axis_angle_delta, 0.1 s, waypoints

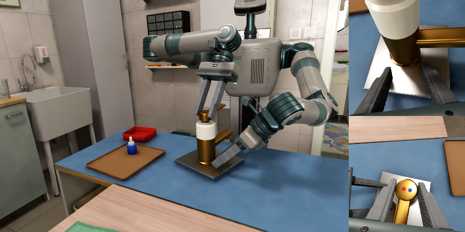R 720 -105 183, 47 -22 -85, -42 -91 0, 40. L 730 -54 32, -17 -67 -72, -97 25 0, 57. Base. Camera 1423 53 400, -90 -33 -30, -33 94 -6

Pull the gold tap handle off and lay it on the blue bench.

right position: 1.0 -1.6 4.1; rotation: -0.38 -0.86 -0.35 1.3; gripper: 3.0
left position: 0.0 -0.1 -1.6; rotation: 0.83 -0.08 -0.55 1.6; gripper: 5.8
base: 0.1 0.0 0.0
